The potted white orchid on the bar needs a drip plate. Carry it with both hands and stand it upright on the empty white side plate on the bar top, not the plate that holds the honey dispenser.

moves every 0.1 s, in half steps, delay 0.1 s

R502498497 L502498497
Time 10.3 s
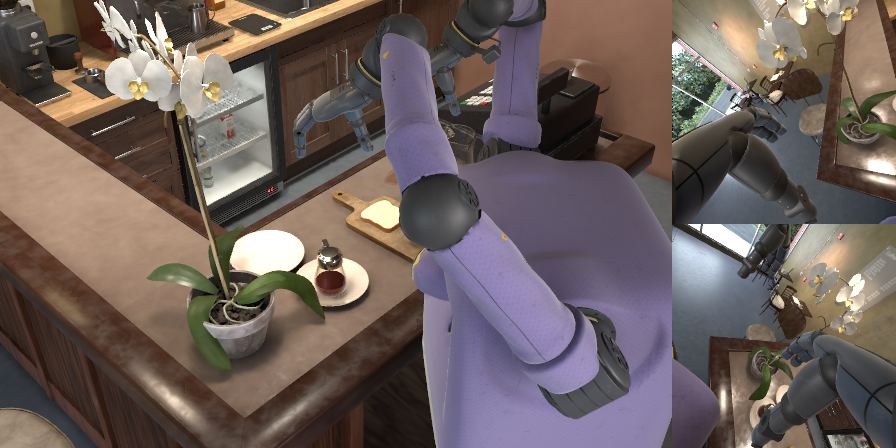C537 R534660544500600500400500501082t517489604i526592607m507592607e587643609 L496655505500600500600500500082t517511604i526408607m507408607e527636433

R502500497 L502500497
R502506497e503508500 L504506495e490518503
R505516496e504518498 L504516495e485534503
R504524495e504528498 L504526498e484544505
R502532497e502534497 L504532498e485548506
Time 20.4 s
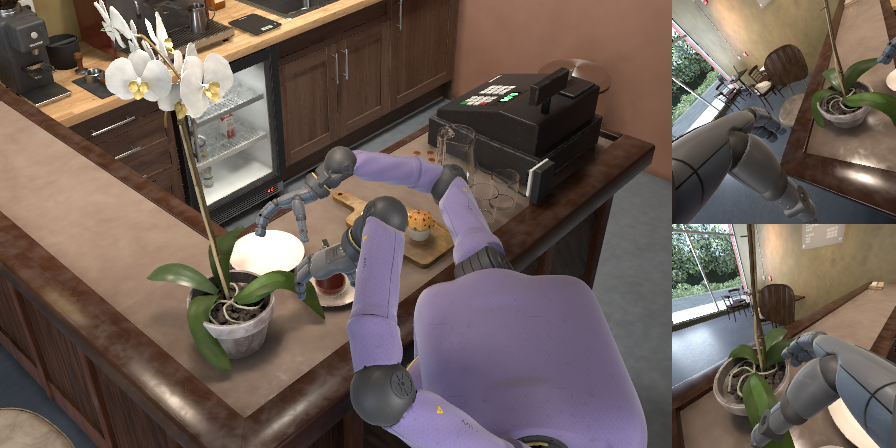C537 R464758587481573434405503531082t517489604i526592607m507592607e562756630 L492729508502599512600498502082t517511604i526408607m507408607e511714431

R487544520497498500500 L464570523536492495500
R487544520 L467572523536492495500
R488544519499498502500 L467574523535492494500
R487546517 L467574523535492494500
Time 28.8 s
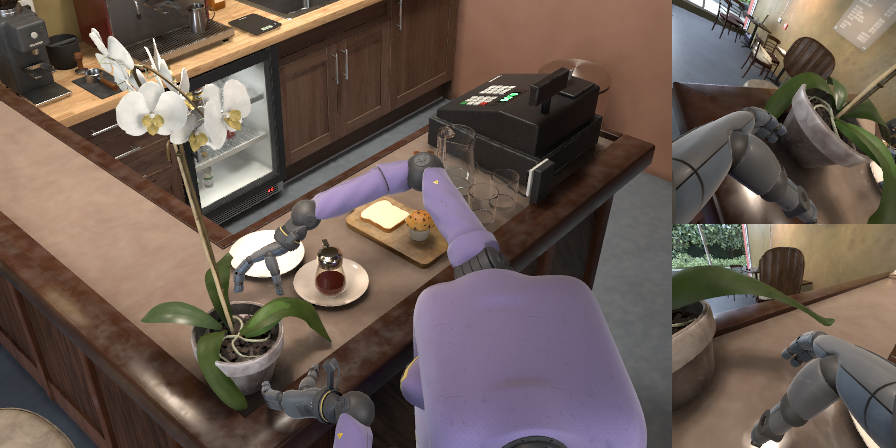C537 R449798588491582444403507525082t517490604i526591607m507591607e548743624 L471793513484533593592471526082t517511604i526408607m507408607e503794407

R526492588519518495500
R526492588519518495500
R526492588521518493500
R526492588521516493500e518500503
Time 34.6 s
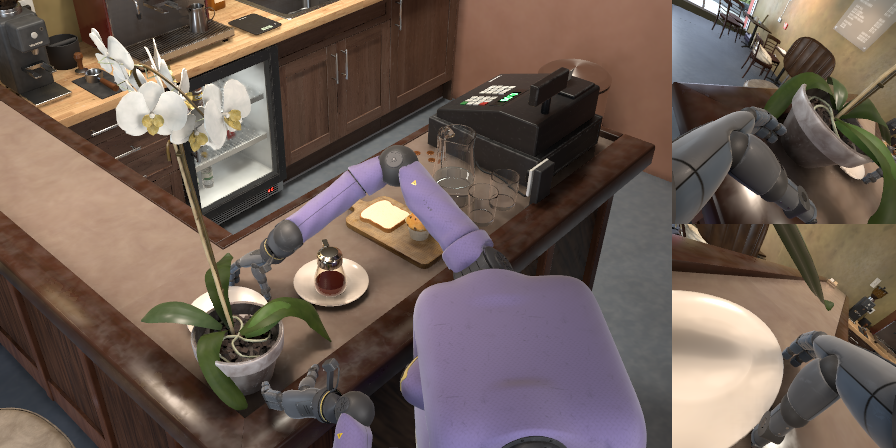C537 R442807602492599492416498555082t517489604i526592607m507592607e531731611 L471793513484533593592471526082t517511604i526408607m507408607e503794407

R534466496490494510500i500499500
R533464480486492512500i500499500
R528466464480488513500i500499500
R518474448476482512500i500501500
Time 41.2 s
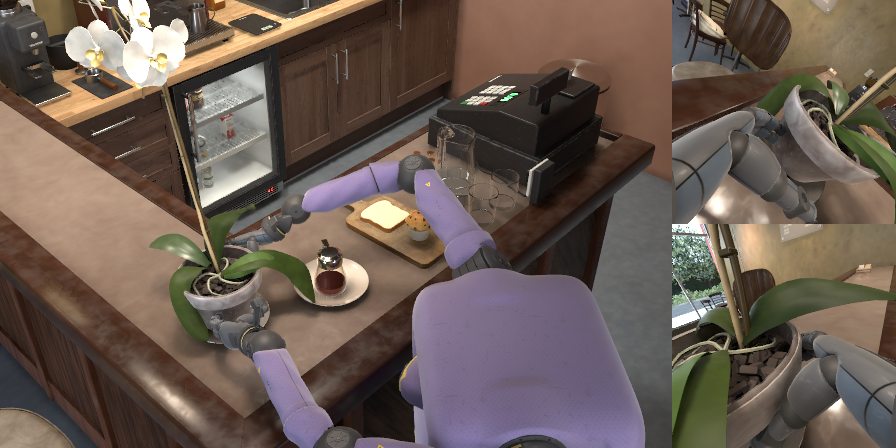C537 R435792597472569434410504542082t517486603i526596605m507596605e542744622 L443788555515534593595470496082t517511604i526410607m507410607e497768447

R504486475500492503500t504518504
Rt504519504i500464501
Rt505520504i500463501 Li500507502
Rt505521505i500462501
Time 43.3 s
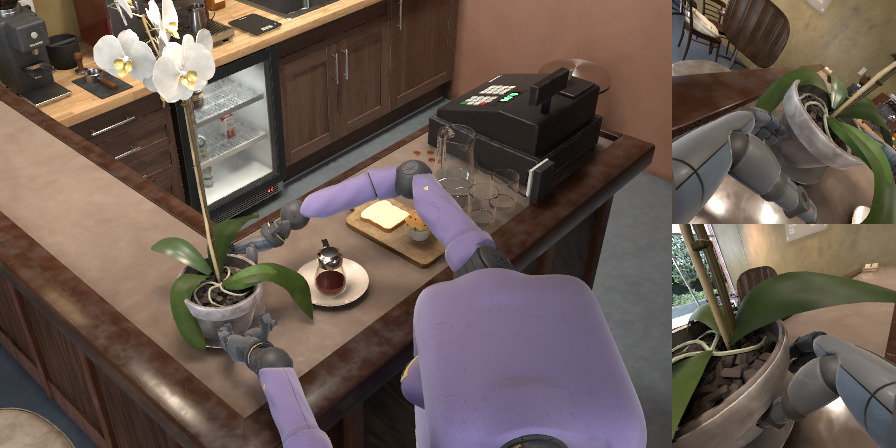C537 R434797596473569433408503539061t518503607i526580608m507580608e540748623 L448791547518533593596472492082t517511604i526410607m507410607e495773438

R467492467t507502500i500485499 L542482426e494496420
R468492470t506498500i500488500 L550474420e500496412
R475492473t506496500i500502500 L556468422e505494415
R485492483t506495499i500510499 L557466426
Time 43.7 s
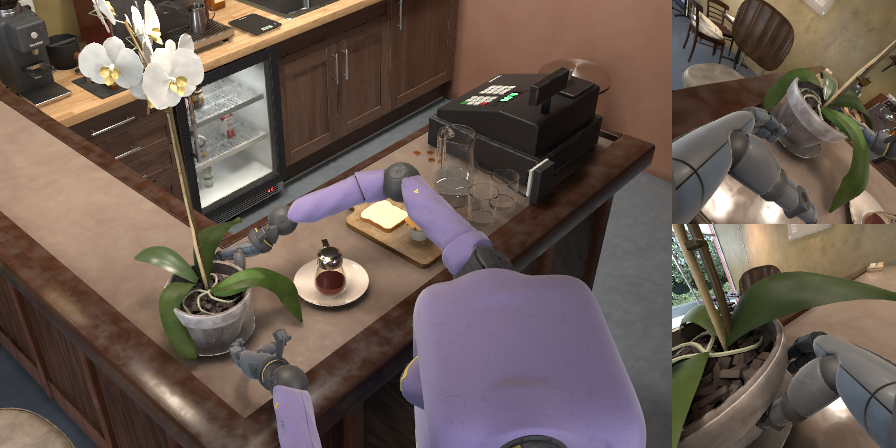C537 R427797591474569433408503539062t518501607i526579608m507579608e533747619 L457787531518533593596472492082t517511604i526408606m507408606e494773419

R496492502t507496499i500512498 L559464427
R508490516t506497499 L558464431
R520490520502498501500t505497499i500504499 L547470445
R530488523505496504500t502497499 L533476460
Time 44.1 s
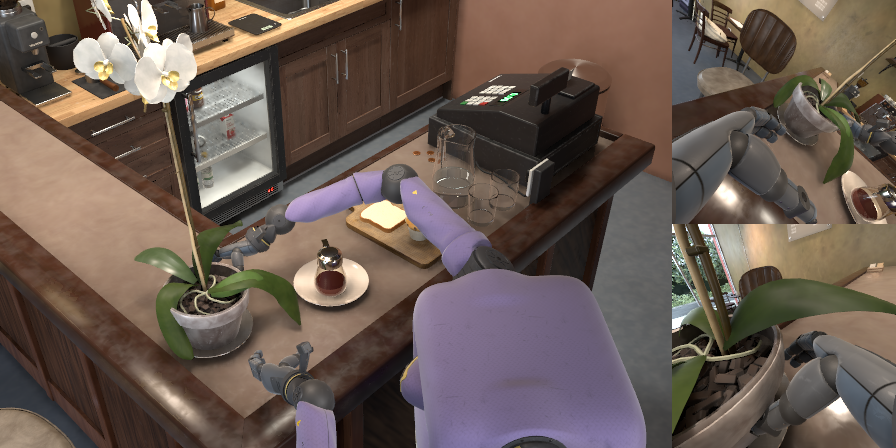C537 R426796592474569433408503539079t521495606i526590607m507590607e532747618 L468781518518532593596472492082t517511604i526408606m507408606e498771402

R544484529509492505500t496495499 L522484474
R554476532514486505500t494496499 L516488482e505486484
R560464526519480507500t494497499 L510492490
R557454518525476510500
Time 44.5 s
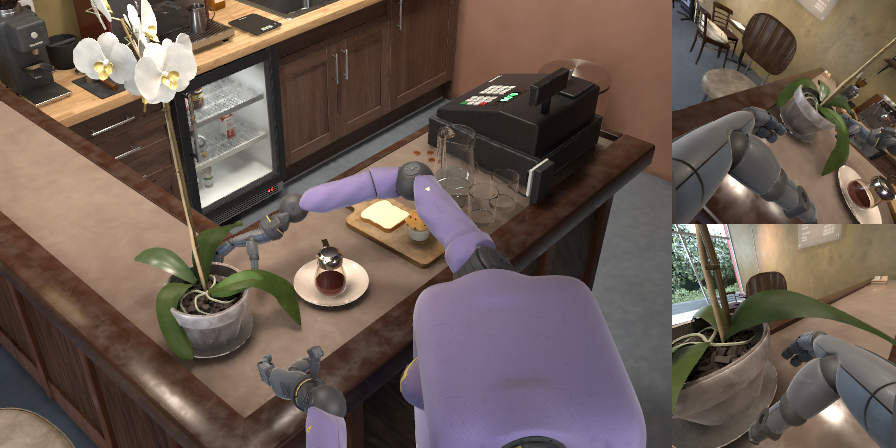C537 R435794598476573436406497533082t520490605i526592607m507592607e541749623 L473777512518533593596472491082t517511604i526408606m507408606e500769396

R544448506527476508500
R529446492527476508500
R517444478527476508500
R509446469528478506500
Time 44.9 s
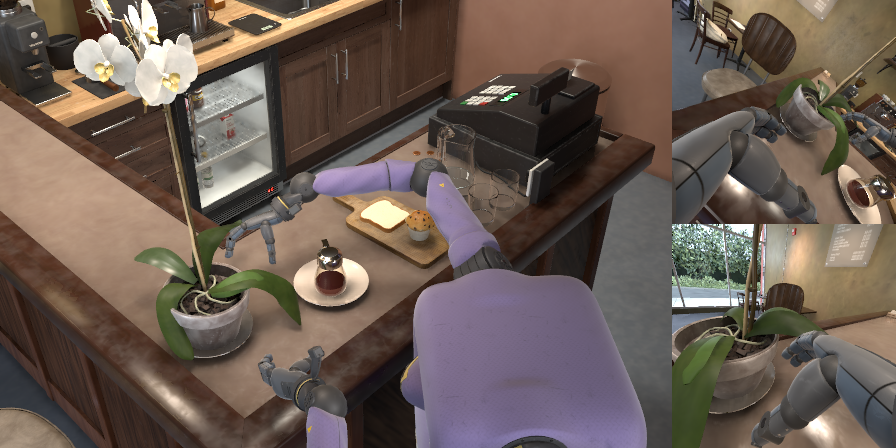C537 R444782600482584448402486511082t517489604i526592607m507592607e550749626 L473777511518533593596472491082t517511604i526408606m507408606e500769395

R499448462528478506500
R491454455528476506500
R485460448529476505500
R481466440528478504500
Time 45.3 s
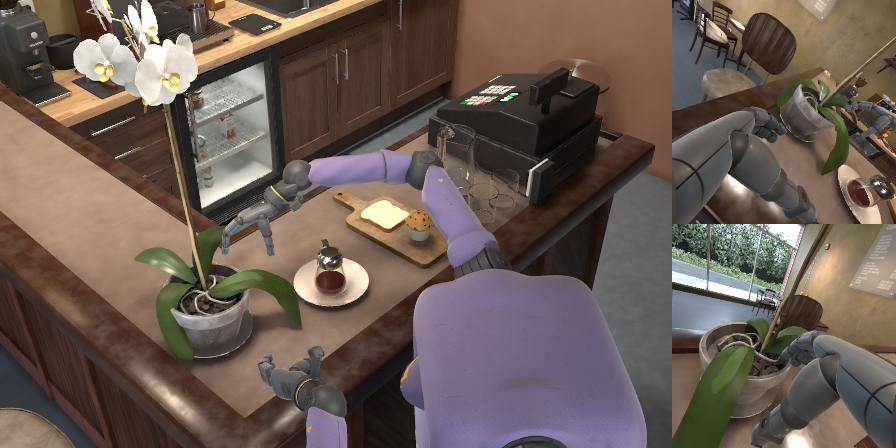C537 R443772593486592465402481490082t517489604i526592607m507592607e546742624 L473777511518533593596472491082t517511604i526408606m507408606e500769395

R478472437528478504500
R475478435529478505500
R471486432530478503500
R471494432529480502500
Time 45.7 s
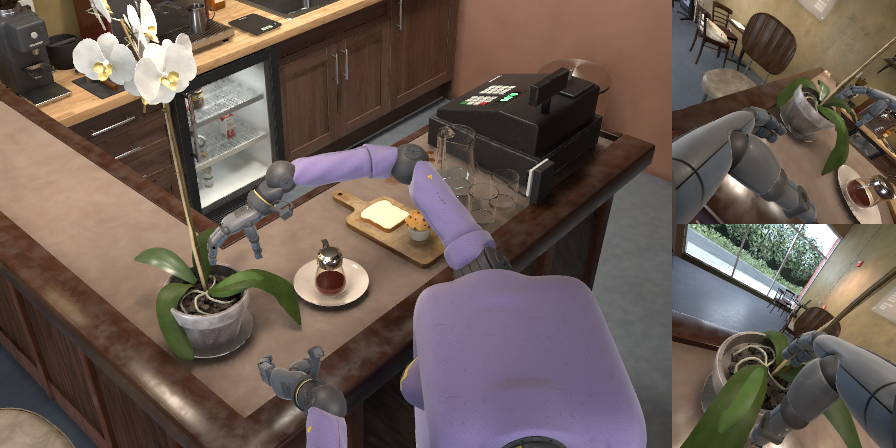C537 R437768579488598483406483470082t517489604i526592607m507592607e537733616 L473777511518533593596472491082t517511604i526408606m507408606e500769395

R470500431528480504500
R470506434529478505500
R472510435529478505500
R474514439529480505500
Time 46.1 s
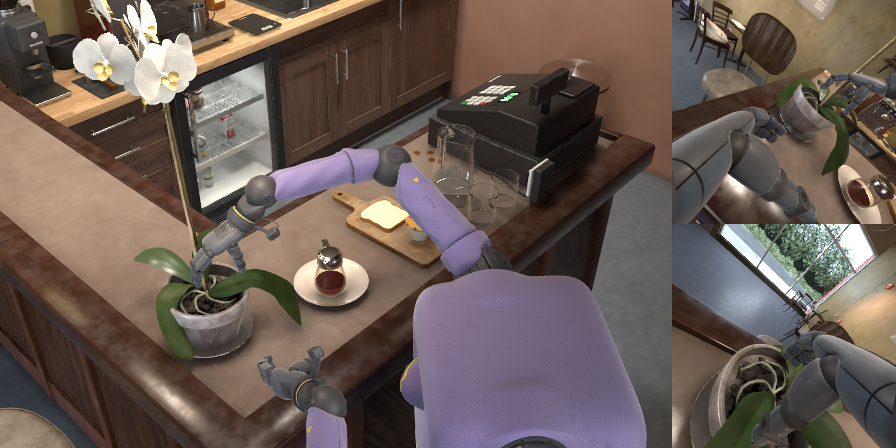C537 R430769566487599504413490452082t517489604i526592607m507592607e526726605 L473777511518533593596472491082t517511604i526408606m507408606e500769395

R473518444529480505500
R474518449528480504500
R481514460522482504500
R488510470515486504500e472524481
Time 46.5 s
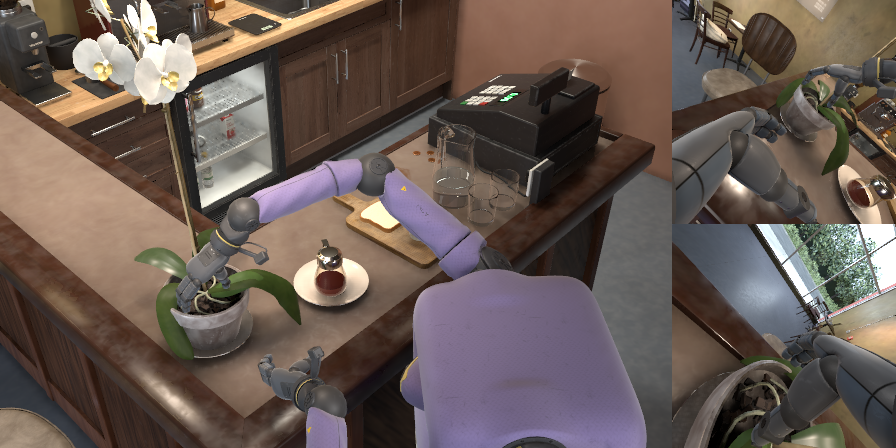C537 R423773554482596522422500438082t517489604i526592607m507592607e517724593 L473777511518533593596472491082t517511604i526408606m507408606e500769395

R495506481510492503500e475534496
R496504492507496501500e482526497
hold
R502498497
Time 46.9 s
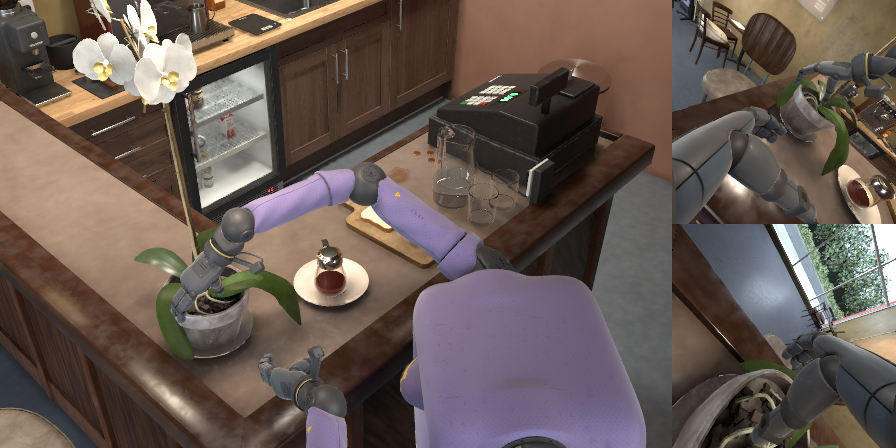C537 R421774551479594527425503433082t517489604i526592607m507592607e512729590 L473777511518533593596472491082t517511604i526408606m507408606e500769395

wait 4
L503498500
R504498501
L504498501
hold
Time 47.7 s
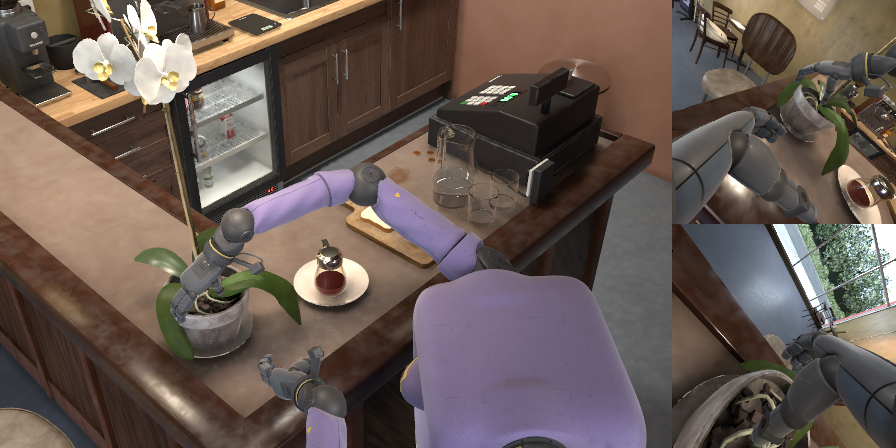C537 R421774551480594528426503433082t517489604i526592607m507592607e512729590 L473777511518533593596472491082t517511604i526408606m507408606e500769395

R503496500
hold
hold
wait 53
R509504492500498500500t500505502i500495500m500495500
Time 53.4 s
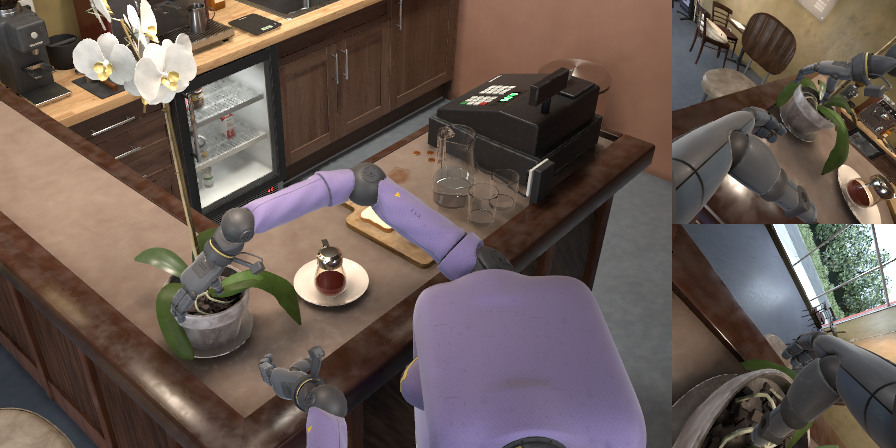C537 R421774551480594528425503433082t517489604i526592607m507592607e512729590 L473777511518533593596472491082t517511604i526408606m507408606e500769396

R515510487500496500500
R515520487i500495500m500495500
R512528491t500508502i500497501m500499501
R511528499t500501500i500499500m500499500
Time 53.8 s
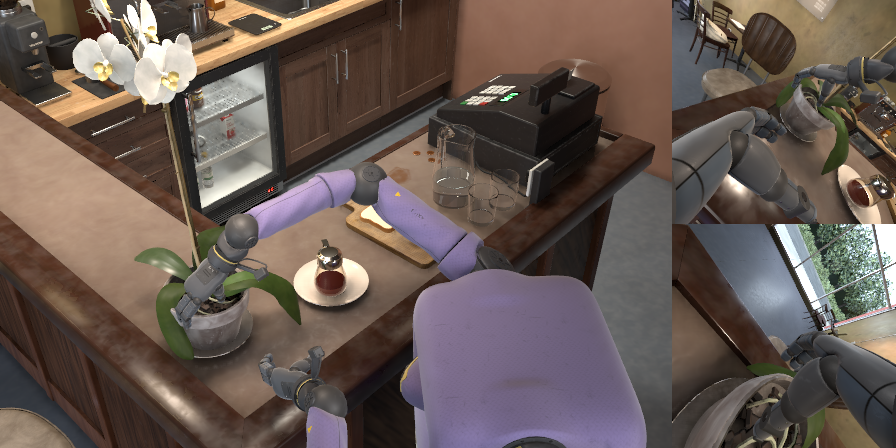C537 R423777549479594527427503432078t517493606i526587606m507587606e512729591 L473777511518533593596472491082t517511604i526408606m507408606e500769396

R513522503t500506501i500495500m500498500
R519510505t500510501i500490500m500495500
R522500507502498501500t500497500i500500499m500500499
R517496508499496502500i500502500m500502500
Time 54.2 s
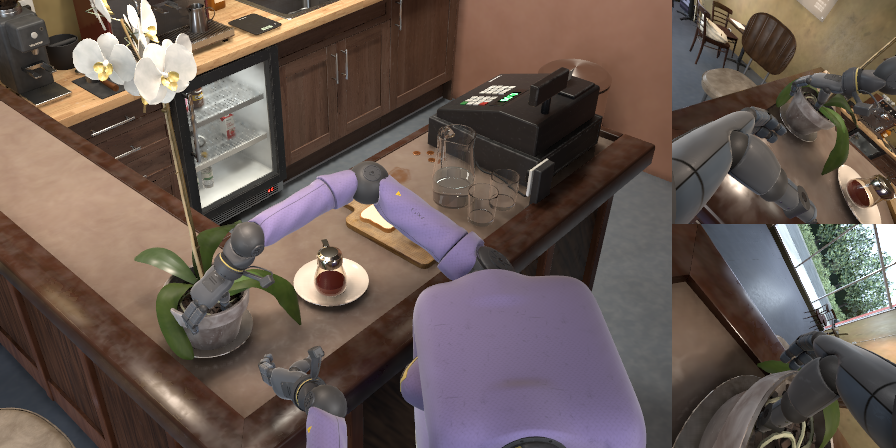C537 R426782550479594527427503432065t517502607i526582607m507582607e514730593 L473777511518533593596472491082t517511604i526408606m507408606e500769396

R511496509500494500500
R510498513500490500500t500496499
R512498517500486500500
R516498522500484500500
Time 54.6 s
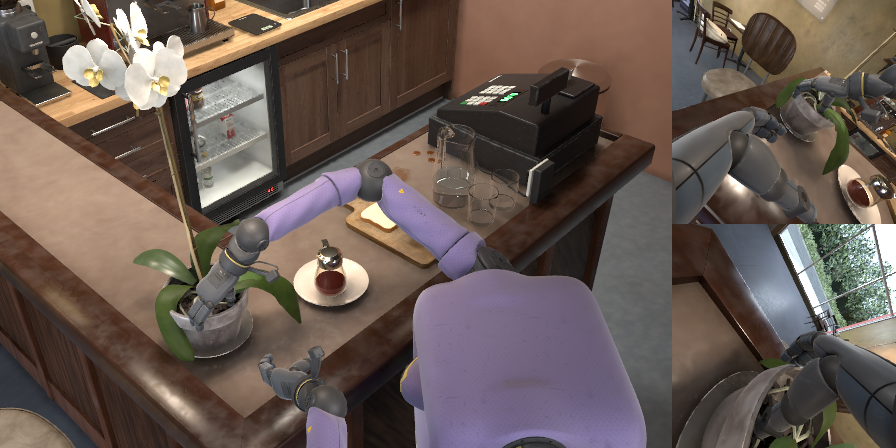C537 R428782552477594526430503428076t517495606i526586607m507586607e516730597 L473777511518533593596472491082t517511604i526408606m507408606e500769396

R518498529500480500500
R518496539500478500500
R516498545500476500500m500495500
R514500551500476500500
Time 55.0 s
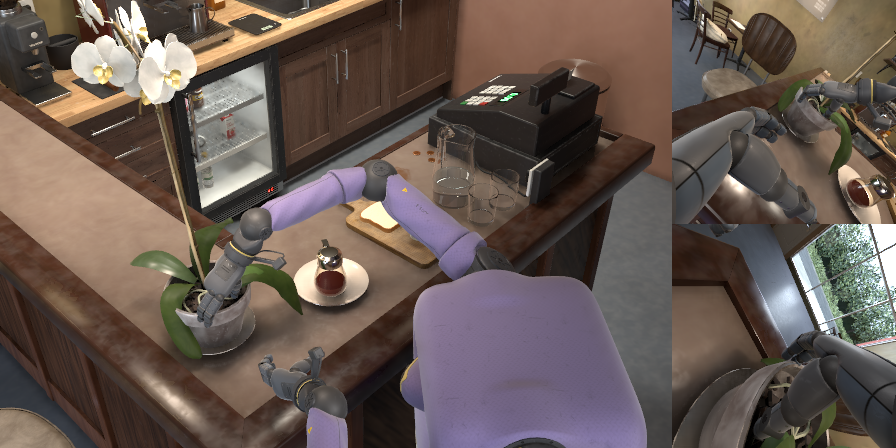C537 R431782557473594521444503417080t517494605i526590606m507590606e519734603 L473777511518532593596472491082t517511604i526408606m507408606e500769396

R511500551500476500500t500504501m500497501e513518520
R508500555502476501500t499508501i500494501m500496501e510508513
R507498553502476501500t499511501i500492501m500495501e507504508
R503500558500474500500t499510501e502508504
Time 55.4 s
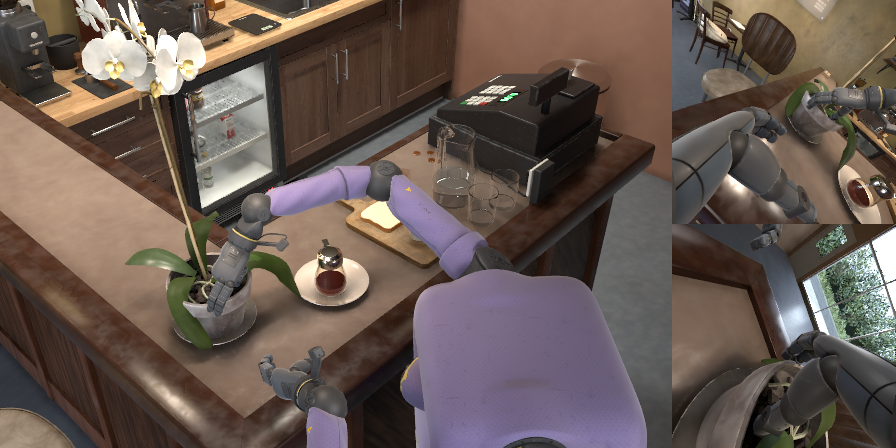C537 R433782566470594517459503409078t518496606i526590606m507590606e522738608 L473777511518532593596472491082t517511604i526408606m507408606e500769396

R500502568500476500500i500490501e493514502
R494504579500480500500t497507501
R492504582500486500500t497505501i500491501m500494501
R495502582500500500500
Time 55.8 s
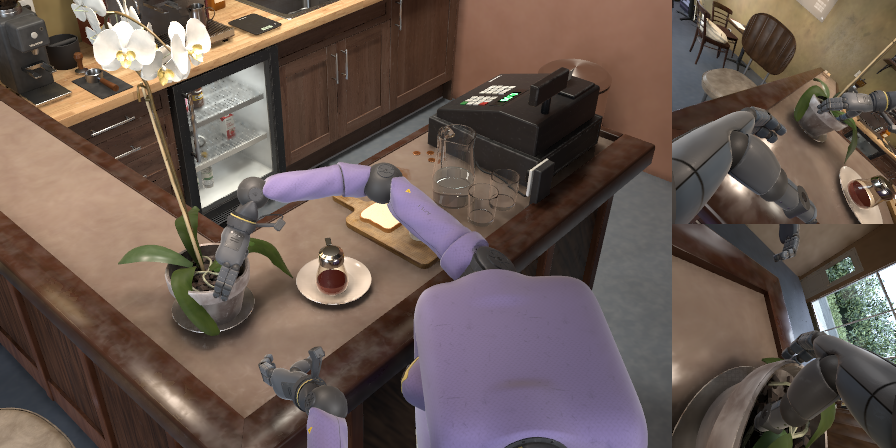C537 R433782580467594510478503402076t518499606i526591606m507591606e522740609 L473777511518532593596472491082t517511604i526408606m507408606e500769396

R503500578500512500500
R516500568502522501500t500506501i500491502
R523500558502528501500t500503500
R530498553500530500500t503500500i500494501m500497501
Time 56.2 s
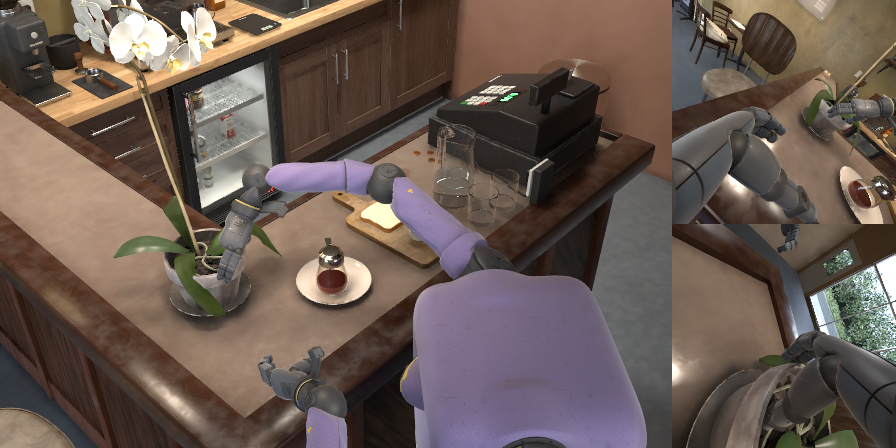C537 R434782593468594513472503404070t514503607i526589606m507589606e524742612 L473777511518532593596472491082t517511604i526408606m507408606e500769396

R538496549500532500500t505498500i500494501
R543496549500532500500
R549496548500530500500t506498501i500495501
R554496552500530500500t506497501i500496501
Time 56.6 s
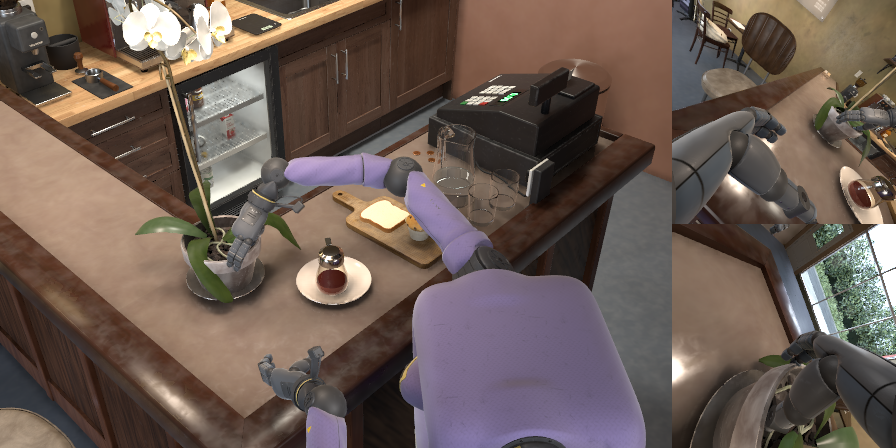C537 R442783605471594519452503412070t511503606i526589606m507589606e535743619 L473777511518533593596472491082t517511604i526408606m507408606e500769396

R555496553500528500500m500498500
R553496549500524500500t506502501i500493501m500496501
R548496542500518500500t506509501i500489501m500494501
R542496535500512500500t506517501i500483501m500490501
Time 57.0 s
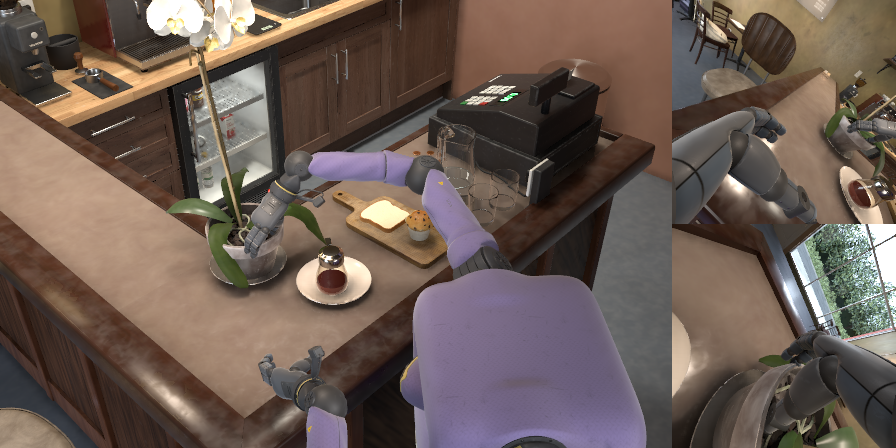C537 R452782615474594523439503421071t511502607i526589606m507589606e547746625 L473777512518533593596472491082t517511604i526408606m507408606e500769396

R534498528500508500500t506518500i500481501
R526498522t505512500i500484501
R519500517t505502500i500490500m500496500
R511500511t505494500i500495500m500499500
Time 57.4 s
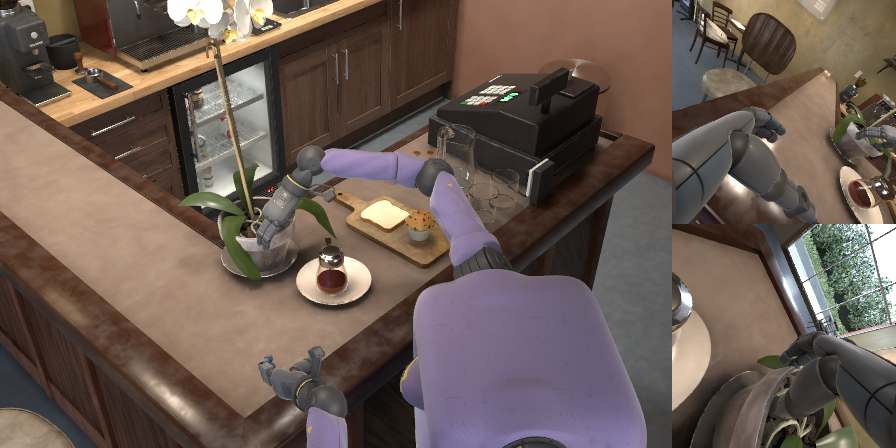C537 R458782619475594524437503422052t512516607i526583607m507583607e553750627 L473777511518532593596472491082t517511604i526408606m507408606e500769396

Rt505490500i500497500m500501500
Rt505489500i500499500
Rt506488500i500501500m500502500
R505500506t506488500
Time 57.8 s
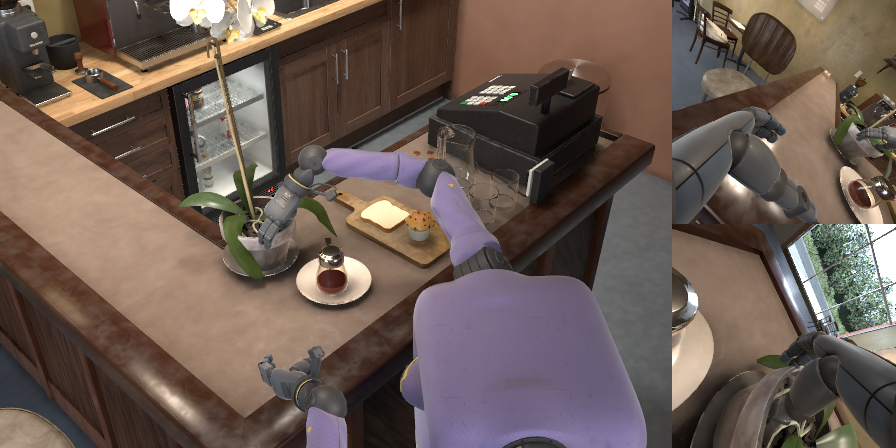C537 R458782620475594524437503422056t511512607i526584607m507584607e554750628 L473777511518532593596472491082t517511604i526408606m507408606e500769396

R500500503t506488500i500501500m500502500
R494498498t506485499i500503500m500503500
R488498496t505483498i500505500m500505500
R485496493t505485497i500505500m500505500
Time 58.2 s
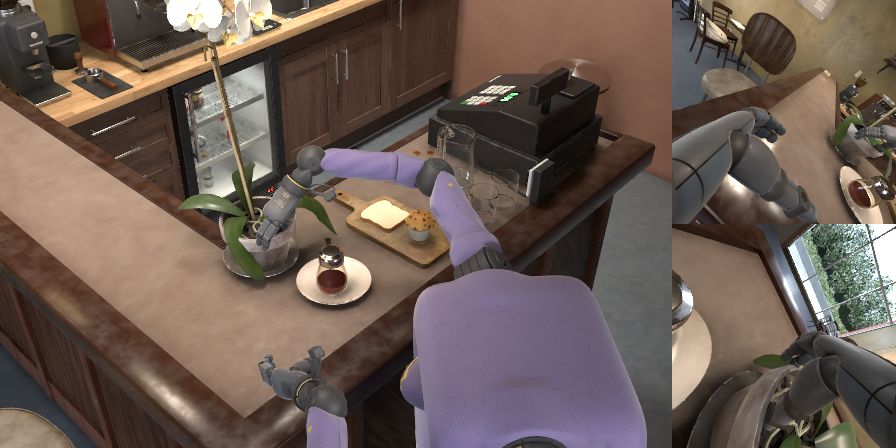C537 R457782620475594524437503423070t513501607i526587607m507587607e553750627 L473777512518533593596472491082t517511604i526408606m507408606e500769396

R484494488500502500500t504488497m500505500
R484490485t503491497
R490476487t501497499m500501499
R496460492t499500500
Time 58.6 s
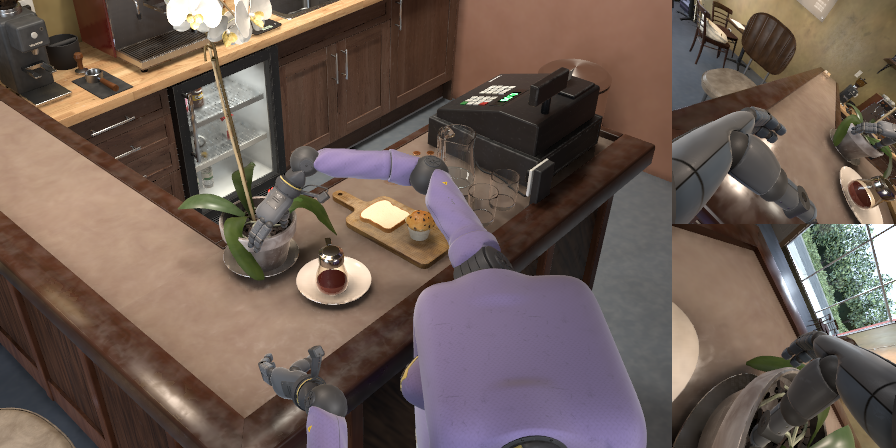C537 R453781618476594524436503423082t518487604i526592607m507592607e550747626 L473777512518533593596472491082t517511604i526408606m507408606e500769396

R505442494t499502501
R511430489
R528428474
R547436455
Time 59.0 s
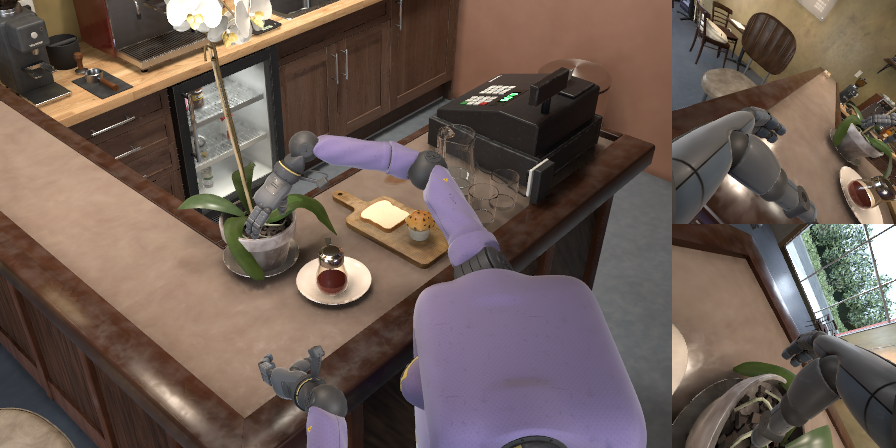C537 R454769616475594524436503423082t517489604i526592607m507592607e549743625 L473777512518533593596472491082t517511604i526408606m507408606e500769396

R560446442
R563454438
R557464446501500498500
R546474457
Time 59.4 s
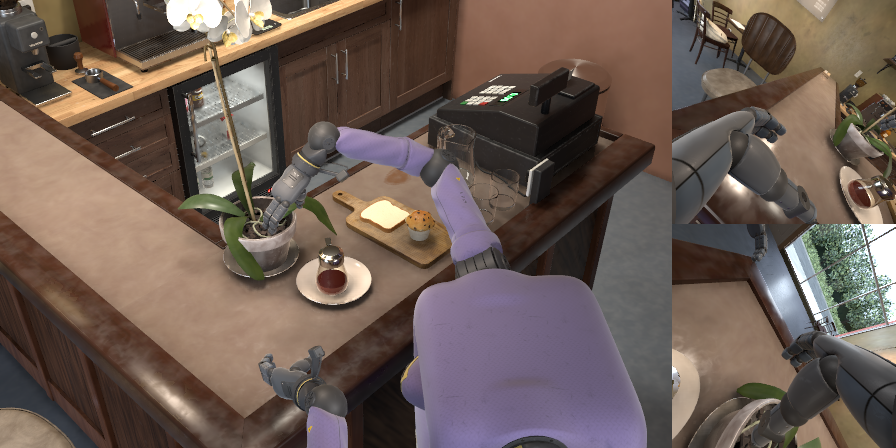C537 R466758604475594524436503423082t517489604i526592607m507592607e555743626 L473777512518533593596472491082t517511604i526408606m507408606e500769396

R532482469
R522486479500500500500
R513490487
R508494493
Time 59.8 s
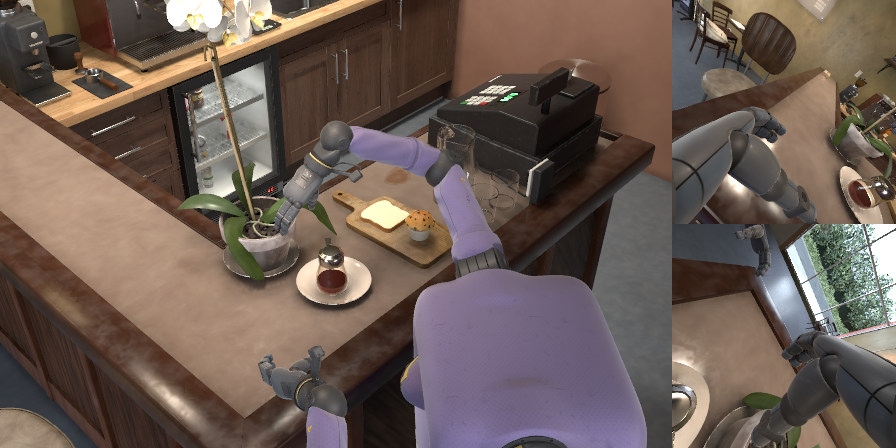C537 R472755599476594524436503423082t517489604i526592607m507592607e558744627 L473777512518533593596472491082t517511604i526408606m507408606e500769396

hold
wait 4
R501496496
hold
hold
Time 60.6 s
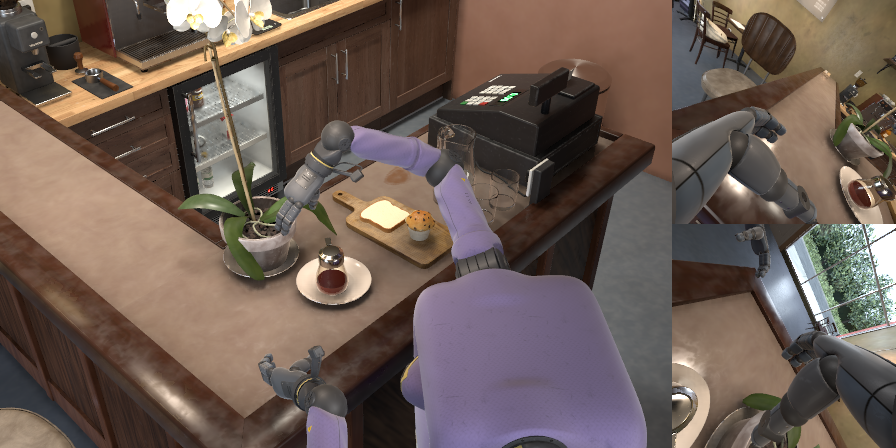C537 R472754598476594524436503423082t517489604i526592607m507592607e558743627 L473777512518533593596472491082t517511604i526408606m507408606e500769396

R502498497t500501500i500499500m500499500
R501500498500504500500t500512502i500488500m500488500
R500502503499510502500t500513501
R498502506498518503500t500515501i500488500m500488500
R498504509496522502500t500512500i500489500m500489500
